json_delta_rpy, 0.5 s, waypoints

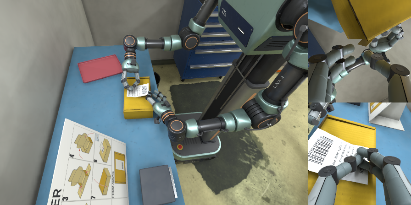R 505 -4 91, 5 85 -52, 96 10 26, 0, tips 0 -2 144, 12 3 146, -12 5 144. L 402 49 102, 26 -95 -17, 86 15 49, 14, tips 0 16 146, 12 -17 147, -12 -15 147. Base. Camera 495 501 662, -13 -58 -81, -99 14 6

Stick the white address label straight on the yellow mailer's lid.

{"right": {"position": {"x": -2.8, "y": -1.8, "z": -7.3}, "rotation": {"roll": -0.9, "pitch": 1.3, "yaw": 0.0}, "thumb": {"thumb_x": 0.0, "thumb_y": 0.0, "thumb_z": 0.3}, "index": {"index_x": 0.0, "index_y": -1.7, "index_z": -1.1}, "middle": {"middle_x": 0.0, "middle_y": 0.5, "middle_z": 1.9}}, "left": {"position": {"x": -1.5, "y": 17.4, "z": 6.0}, "rotation": {"roll": 0.0, "pitch": 0.2, "yaw": -0.1}, "thumb": {"thumb_x": 0.0, "thumb_y": -0.1, "thumb_z": 0.1}, "index": {"index_x": 0.0, "index_y": 0.8, "index_z": 0.1}, "middle": {"middle_x": 0.0, "middle_y": -0.1, "middle_z": 0.0}}}
